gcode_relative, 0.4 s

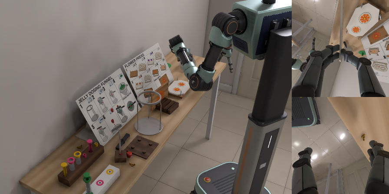R 527 -227 110, 5 -4 -100, 100 -3 5, 126, tips 0 -81 142, 12 79 144, -12 79 144. L 458 162 270, 27 -56 -78, 63 72 -29, 0, tips 0 7 144, 12 -7 146, -12 -7 146. Base. Camera -1047 1258 1229, 73 -39 -56, -47 -89 1

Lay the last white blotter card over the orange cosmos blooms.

T2 G91 G1 X-0.2 Y0.3 Z0.0 A0.0 B0.0 C0.0 S0.5
T2 M100 (thumb) 0.0 -0.2 1.0
T2 M100 (index) 0.0 1.5 -0.4
M100 (base) -8.8 15.6 12.5
